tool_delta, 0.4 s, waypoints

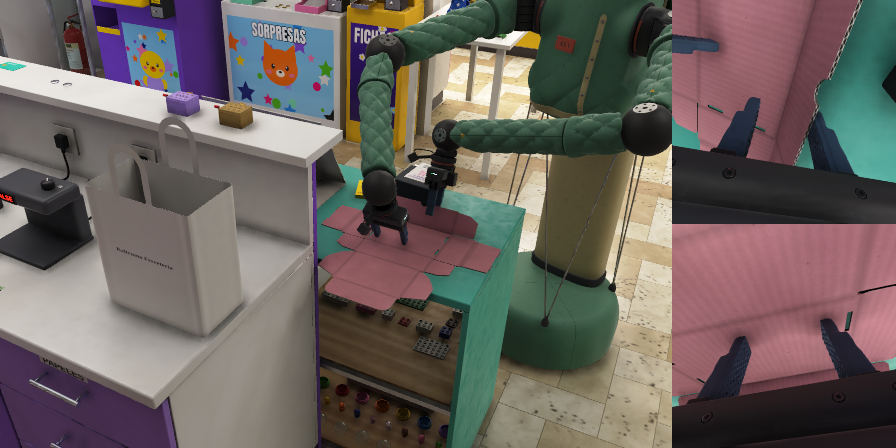R 147 979 1515, 20 91 36, -88 0 48, 70. L 268 940 1588, -17 94 -30, 44 34 83, 47. Base. Camera 996, 0 53 85, 100 0 0

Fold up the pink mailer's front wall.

R501500515500499499501 L499452510501500500499 B500500500
